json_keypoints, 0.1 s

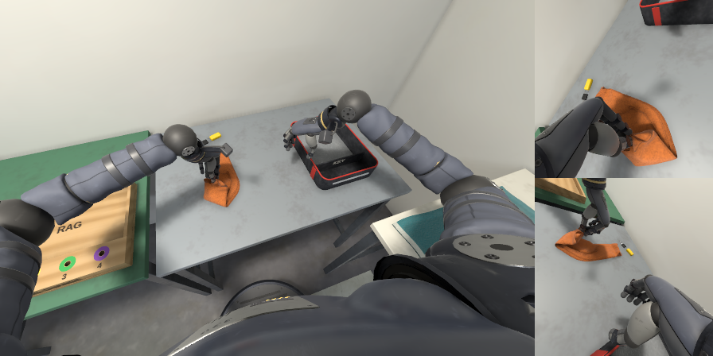R 513 -229 142, 0 0 -100, 74 67 0, 58, tips 15 10 125, 21 83 125, 4 83 126, -13 84 122, -28 86 109. L 530 56 77, -23 9 -97, -89 38 25, 0, tips 13 -35 125, 20 -49 125, 4 -49 126, -12 -47 122, -28 -49 109. Head -15 55. Camera 120 -19 606, 55 -15 -82, -26 -97 0
{"right": {"points": [513.0, -229.5, 262.2, 483.8, -255.1, 142.2, 541.6, -203.0, 142.3], "thumb": [14.7, 10.2, 124.8], "index": [21.4, 82.9, 125.3], "middle": [3.8, 83.1, 125.6], "ring": [-12.7, 83.6, 121.7], "little": [-27.5, 86.1, 109.4]}, "left": {"points": [557.4, 44.6, 193.2, 520.9, 59.7, 79.5, 538.7, 52.0, 74.5], "thumb": [13.5, -34.6, 125.5], "index": [20.0, -48.9, 125.1], "middle": [4.3, -48.8, 126.3], "ring": [-12.3, -46.8, 121.6], "little": [-28.0, -49.0, 109.1]}, "head": [-0.259, 0.959]}

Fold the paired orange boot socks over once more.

{"right": {"points": [512.9, -229.3, 262.3, 483.6, -254.9, 142.2, 541.6, -202.6, 142.3], "thumb": [14.8, 10.0, 124.8], "index": [21.4, 83.1, 125.3], "middle": [3.8, 83.3, 125.6], "ring": [-12.6, 83.8, 121.7], "little": [-27.4, 86.1, 109.4]}, "left": {"points": [574.9, 38.3, 169.0, 536.2, 52.3, 55.8, 554.3, 45.6, 50.6], "thumb": [16.8, -57.6, 117.5], "index": [19.5, -37.0, 120.3], "middle": [4.7, -42.4, 123.1], "ring": [-12.3, -46.7, 121.6], "little": [-27.9, -49.7, 109.1]}}
